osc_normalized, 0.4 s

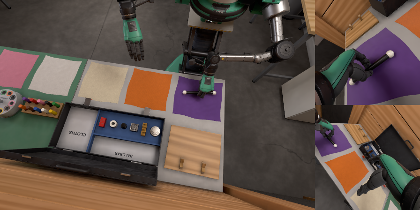R 424 -370 1060, 0 0 -100, 91 42 0, 96, tips 15 -12 123, 21 106 124, 4 106 125, -13 107 122, -28 104 102. L 485 -10 823, 0 0 -100, -100 -5 0, 12, tips 17 -32 124, 22 -59 126, 6 -58 125, -10 -43 56, -22 -42 51. Base. Camera 926 -201 1687, -34 -5 -94, -17 98 1

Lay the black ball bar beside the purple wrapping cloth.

[0.000, 0.000, 0.000, 0.000, 0.000, 0.000, -1.00, 0.000, 0.000, 0.000, 0.000, 0.000, 0.000, 0.000, 0.000, 0.000, 0.000, 0.000, 0.000, 0.000, 0.000, 0.000, -0.004, 0.004, -0.024, 0.000, 0.000, 0.000, 1.00, -0.006, -0.005, 0.000, 0.000, 0.000, 0.000, 0.000, 0.000, 0.000, 0.000, 0.000, 0.000, 0.000, 0.000, 0.000, 0.000, 0.000, 0.000]
